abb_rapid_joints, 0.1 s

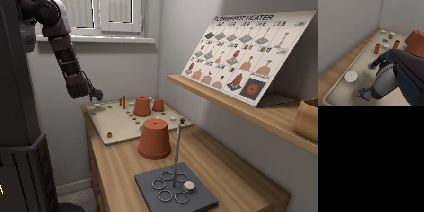R joints 4 12 -14 83 -27 -53 105, 507 -221 863, 49 21 -85, 40 -92 1, 34, tips 13 7 104, 13 72 105, 5 37 62, -8 34 55, -18 33 50. Torso joints 851. Base. Camera -763 -464 1319, 92 -13 -37, -12 -99 5
MoveAbsJ [4.1,11.9,-13.8,82.9,-27.2,-52.8,104.9], vmax, fine, tool0;
g_MoveTo 34.3;
Set_thumb [12.6,7.2,104.4];
Set_index [12.8,71.5,105.0];
Set_middle [5.2,36.7,62.1];
Set_ring [-7.9,33.7,55.0];
Set_little [-18.1,33.1,49.6];
Set_torso [851.0];
Set_base [0.0,0.0,0.0];

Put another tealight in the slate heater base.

MoveAbsJ [5.7,11.7,-15.6,80.0,-27.8,-51.6,107.5], vmax, fine, tool0;
g_MoveTo 34.5;
Set_thumb [12.7,7.0,104.5];
Set_index [12.8,71.7,105.0];
Set_middle [5.2,36.7,62.2];
Set_ring [-7.9,33.7,55.1];
Set_little [-17.9,33.1,49.3];
Set_base [0.0,-0.1,0.0];
